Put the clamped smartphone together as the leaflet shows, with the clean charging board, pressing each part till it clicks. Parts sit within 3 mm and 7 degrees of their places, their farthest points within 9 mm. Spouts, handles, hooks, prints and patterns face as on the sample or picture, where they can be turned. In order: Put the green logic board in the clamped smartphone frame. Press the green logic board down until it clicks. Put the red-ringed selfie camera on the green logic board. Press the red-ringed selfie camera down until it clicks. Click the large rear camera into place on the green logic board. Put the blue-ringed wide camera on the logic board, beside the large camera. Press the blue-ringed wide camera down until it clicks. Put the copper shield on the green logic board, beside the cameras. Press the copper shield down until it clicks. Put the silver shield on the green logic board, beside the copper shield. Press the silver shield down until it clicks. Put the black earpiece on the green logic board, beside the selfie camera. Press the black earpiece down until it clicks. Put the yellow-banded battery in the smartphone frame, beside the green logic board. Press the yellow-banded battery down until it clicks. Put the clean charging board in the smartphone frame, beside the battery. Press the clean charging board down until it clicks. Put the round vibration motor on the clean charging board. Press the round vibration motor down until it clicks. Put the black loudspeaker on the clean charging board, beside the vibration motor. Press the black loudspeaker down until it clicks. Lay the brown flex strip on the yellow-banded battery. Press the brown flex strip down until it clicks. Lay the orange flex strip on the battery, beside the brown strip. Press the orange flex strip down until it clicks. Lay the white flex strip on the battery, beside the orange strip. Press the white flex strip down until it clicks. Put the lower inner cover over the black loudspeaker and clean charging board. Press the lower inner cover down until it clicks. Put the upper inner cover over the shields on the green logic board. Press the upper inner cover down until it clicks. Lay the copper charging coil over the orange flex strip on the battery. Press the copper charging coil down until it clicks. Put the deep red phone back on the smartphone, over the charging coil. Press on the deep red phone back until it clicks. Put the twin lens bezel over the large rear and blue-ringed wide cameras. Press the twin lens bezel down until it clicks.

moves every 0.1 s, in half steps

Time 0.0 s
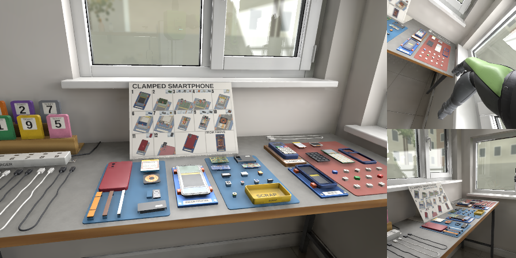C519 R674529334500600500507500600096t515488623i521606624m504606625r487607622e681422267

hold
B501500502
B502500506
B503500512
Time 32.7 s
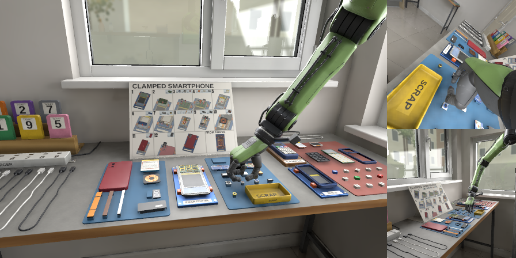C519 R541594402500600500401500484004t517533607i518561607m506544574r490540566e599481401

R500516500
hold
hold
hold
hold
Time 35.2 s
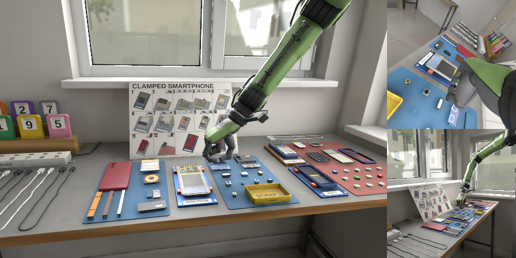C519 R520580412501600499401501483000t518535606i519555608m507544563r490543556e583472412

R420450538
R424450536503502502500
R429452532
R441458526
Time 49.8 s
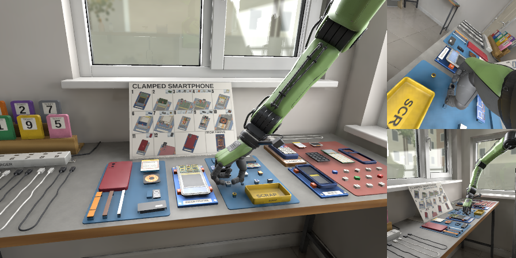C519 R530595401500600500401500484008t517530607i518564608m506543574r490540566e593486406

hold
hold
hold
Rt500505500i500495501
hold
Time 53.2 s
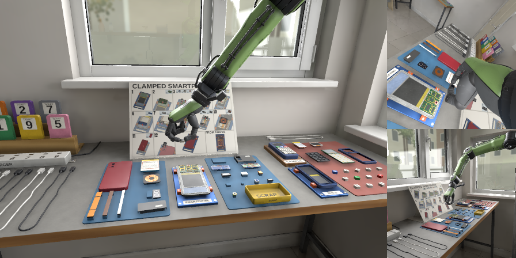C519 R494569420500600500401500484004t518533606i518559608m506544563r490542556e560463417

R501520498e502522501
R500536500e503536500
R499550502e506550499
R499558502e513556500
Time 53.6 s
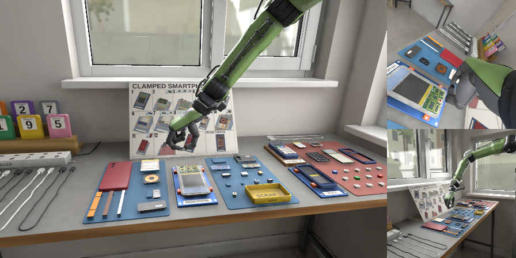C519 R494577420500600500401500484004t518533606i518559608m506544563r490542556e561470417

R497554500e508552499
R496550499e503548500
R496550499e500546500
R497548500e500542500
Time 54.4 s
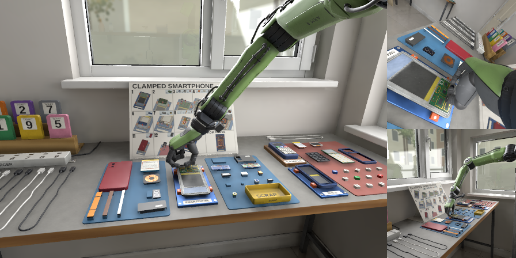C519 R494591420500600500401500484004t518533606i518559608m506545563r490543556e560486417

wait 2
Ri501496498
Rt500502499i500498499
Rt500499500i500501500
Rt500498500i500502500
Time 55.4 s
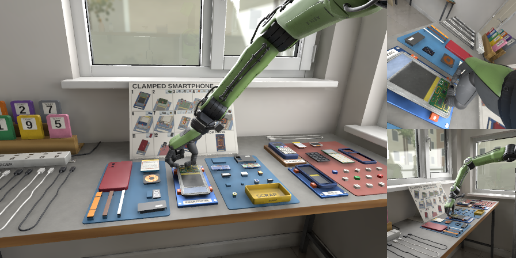C519 R494591420500600500401500484009t518530606i518562608m506545563r490543556e560485417

hold
Rt500498501
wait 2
R500498500
R500486500e503488500
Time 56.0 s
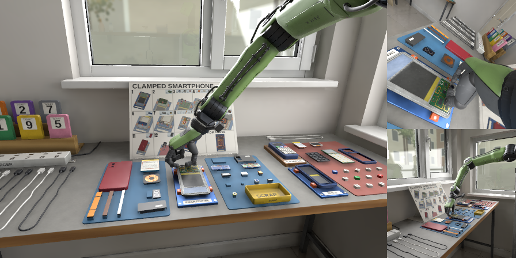C519 R494591419500600500401500484010t518529606i518563608m506545563r490543556e560485417

R500470500t499499501e503472500
R503456500t499501501i499501500m500499503r500499502e500458500
R501452498t499502500m500499506r500499505e500454500
R501458498m500500506r500499505e503460500
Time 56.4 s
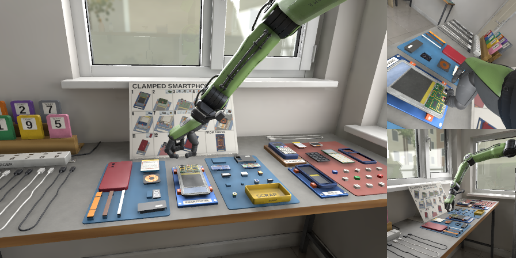C519 R494582420500600500401500484009t517529607i518563608m506544567r490542559e560477417

R501474498t500501499m500500506r500499505e503476500
Rm500499505r500499505
Rm500500502r500499504
Rm500500502r500499503
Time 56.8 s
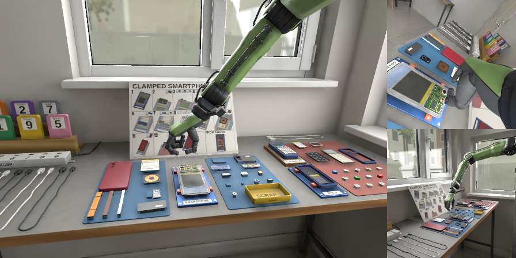C519 R494580420500600500401500484009t517530606i518564608m506544572r490541565e561474417

Rm500500502
hold
R500496500
R500488500e500488500
R500476500e500476500
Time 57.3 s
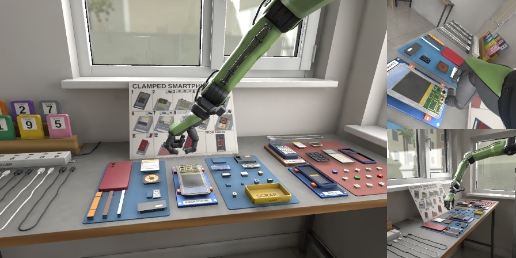C519 R494579420500600500401500484008t517530606i518564608m506544574r490540566e561473417

R501462498e497462500
R501448498e494452501
R501442498e492446501
R503446500e494450501
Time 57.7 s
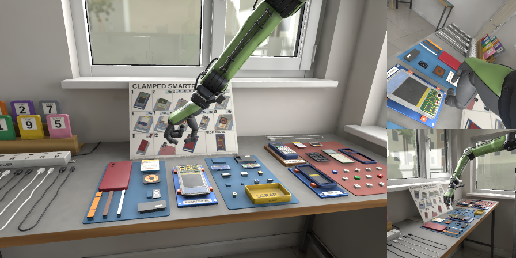C519 R493569420501600500401501483008t517530606i518564608m506544574r490540566e559463417

R504448498e497454500
R506448499e497454500
R504448498e498454499
R504450498e500456500
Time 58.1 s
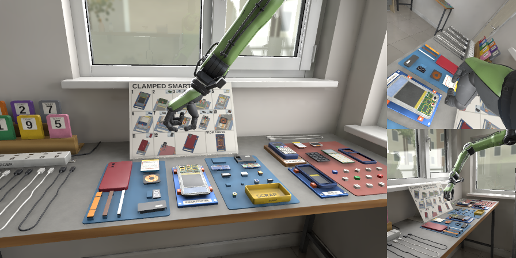C519 R494559420501600499401501483008t517530606i518564608m506544574r490540566e559453417

R504450498e500456500
R504448498e500454500
R504452498e502458501
R504462498e510466500
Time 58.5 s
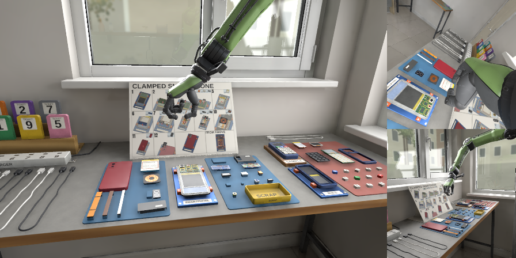C519 R494549420501600500401501483008t517530606i518564608m506544574r490540566e559443417

R504476498e510480500
hold
hold
hold
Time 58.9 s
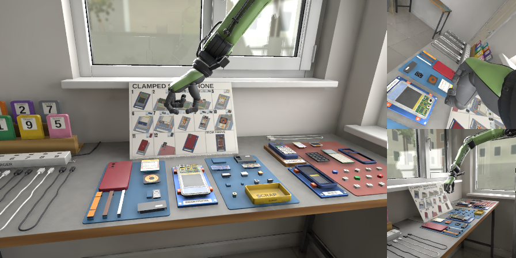C519 R494546419500600500401500484008t517530606i518564608m506544574r490540566e561441417

R497500500
hold
R507506498t500501500i500498499
R525518493t501504499i501496498m500500498r500500498
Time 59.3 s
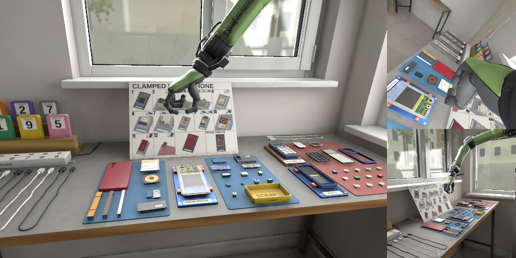C519 R494547419500600500401500484008t517530606i518563608m506544574r490540566e561441417

R544534488t500501500i500499500m500500501r500499500
R562546484m500500501r500500501
R574552480r500500501
R578554478
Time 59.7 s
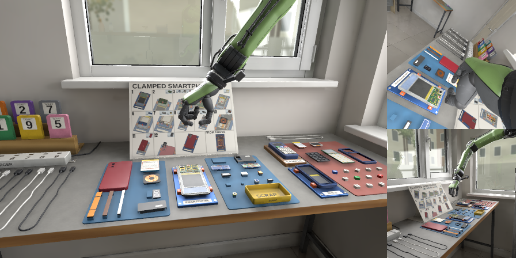C519 R507556416500600500401500484006t517532606i518562608m506543574r490540566e572449415

R577554477
R577554477
R578552478
R580550479
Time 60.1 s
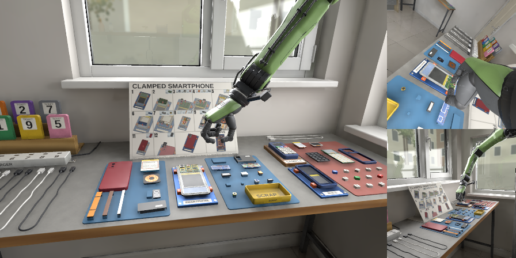C519 R524568412500600500401500484007t517531606i518563608m506543574r490540566e586459410

R580548479
R580546479
R578544478
R574538480
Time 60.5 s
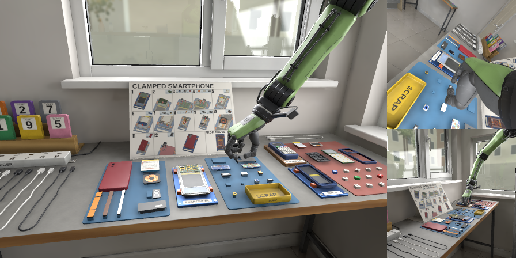C519 R541578407500600500401500484007t517531606i518563608m506543574r490540566e597467402

R563530482
R547522487
R530514493
R514506495
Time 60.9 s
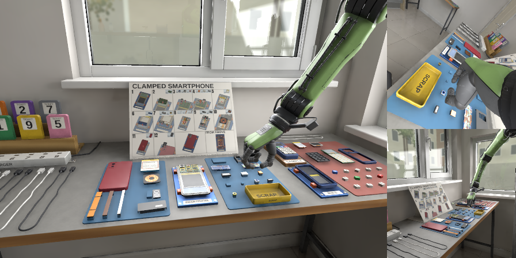C519 R552583404500600500401500484007t517531606i518563608m506543574r490540566e603470397

hold
hold
hold
R499498502
hold
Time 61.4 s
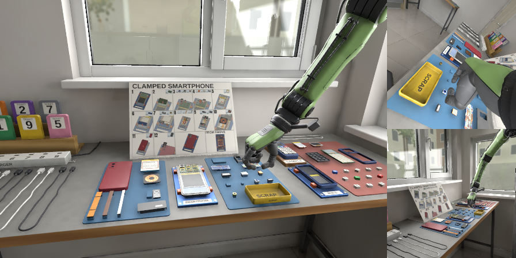C519 R552584404500600500401500484007t517531606i518563608m506543574r490540566e603470397

R497498500
hold
hold
hold
R500504500
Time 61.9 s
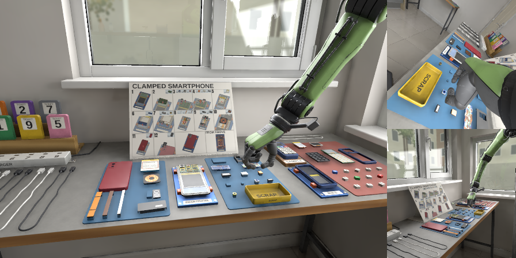C519 R552583404500600500401500484007t517531606i518563608m506543574r490540566e603470397

R500518500e500518500
R501534498e499536502
R500546500e500546500
R499544502e500546500
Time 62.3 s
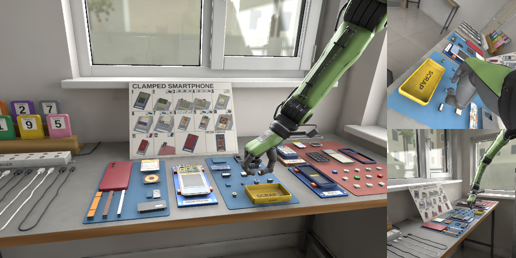C519 R552590404500600500401500484007t517531606i518563608m506543574r490540566e603476397

R497536500e499536502
R498518499e499520502
hold
hold
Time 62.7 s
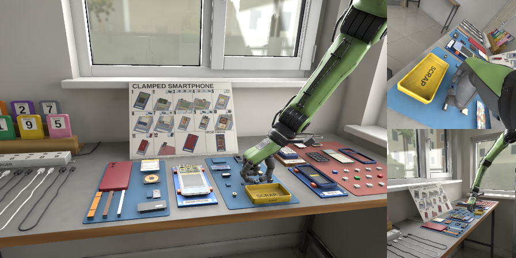C519 R552594404500600500401500484007t517531606i518563608m506543574r490540566e603481397

Rt500505500i501495500
hold
Ri500495500
Ri500495500
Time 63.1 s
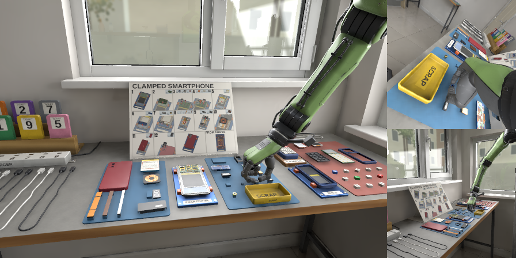C519 R552594404500600500401500484001t517535606i518558608m506543574r490540566e603481397

Rt500499499i500498499m500500499
Rt501502498i501496497m500500497r500500497
R502502501
Rt501505498i501496498m500500497r500500497
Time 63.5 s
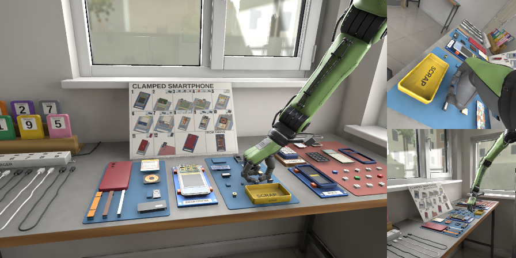C519 R552594404500600500401500484001t518534606i519557607m506544572r490540564e603481397

Rm500500497r500500497
Rm500500497r500500497
Rm500500497r500500497
R500498500
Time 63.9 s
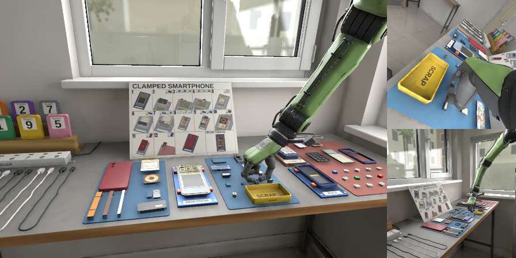C519 R552594404500600500401500484001t518534606i519557608m507544568r490540560e603481397

R500488500498498499500m500500497r500501497
R494480501497496498500
R478478503m500500497r500501498
R457476508498500499500
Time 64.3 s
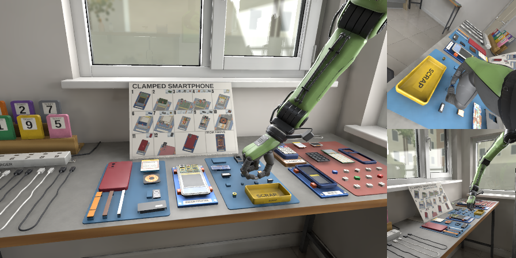C519 R550591405501600499402501482001t518534606i519557608m507544565r490541557e601478400

R436470512m500501498r500501499
R422464514
R416460515502500501500
R418458517
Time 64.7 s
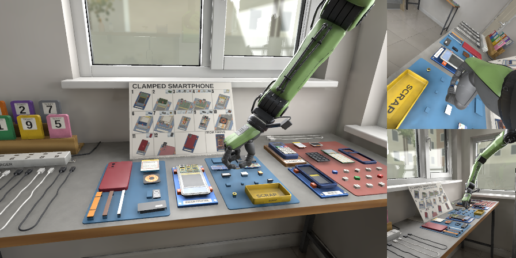C519 R535584408502600499402501483002t518534606i519557608m507545563r490542556e592473407

R419456515
R422456514502502501500
R422454514
R422454514500500503500
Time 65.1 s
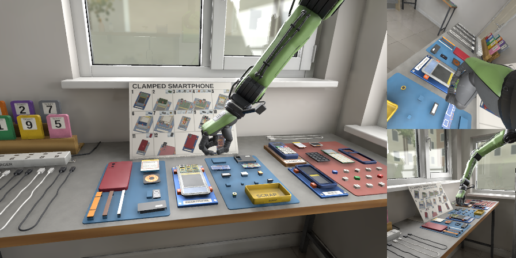C519 R517574411501600499401501483002t518534606i519557608m507545563r490542556e580465413

R424452516500500503500
R426452515
R432452512
R443458510
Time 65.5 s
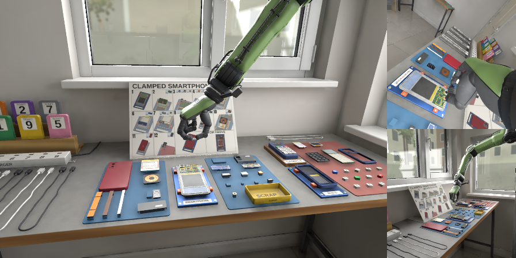C519 R501564414500600500401500483002t518534606i519557608m507545563r490542556e567457416

R457468508
R471478506
R486490502
hold
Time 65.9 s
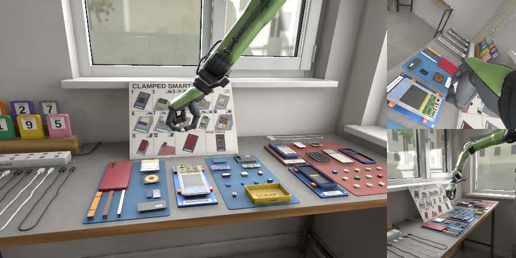C519 R495559415500600500401500483002t518534606i519557608m507545563r490542556e561453417

R500500500
hold
R500502500
R500510500e500510500
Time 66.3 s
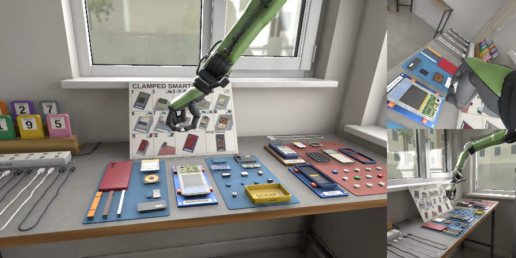C519 R495559416500600500401500483002t518534606i519557608m507545563r490542556e562453417

R500522500e500524500
R500538500e503538500
R498550499e506550499
R498558499e514558498
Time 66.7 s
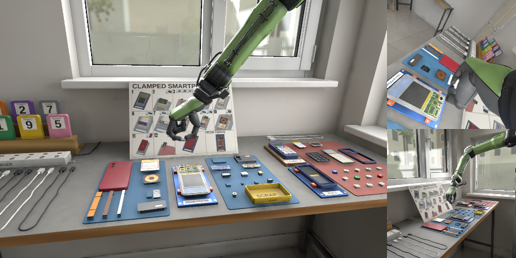C519 R495567415499600500401499484002t518534606i519557608m507545563r490542556e562460417

R497556500e511554498
R497552500e506550499
R496548499e500544500
R496548499e500544500
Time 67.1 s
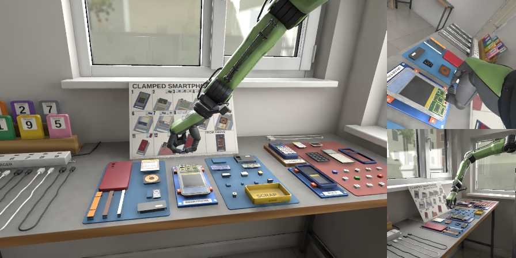C519 R495578415499600500401499484002t518534606i519557608m507545563r490542556e563471417

R494550501e503546500
R497550500e503546500
R497550500e503546500
R497546500e497540500
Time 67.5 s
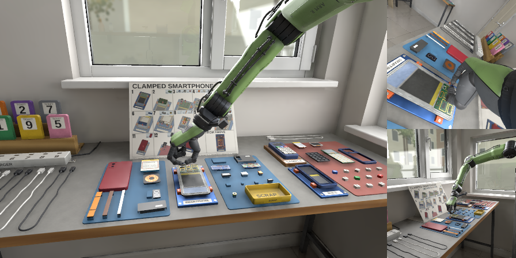C519 R495588415499600500401499484002t518534606i519557608m507545563r490542556e563481417

R494534501e487530500
R496518499
hold
hold
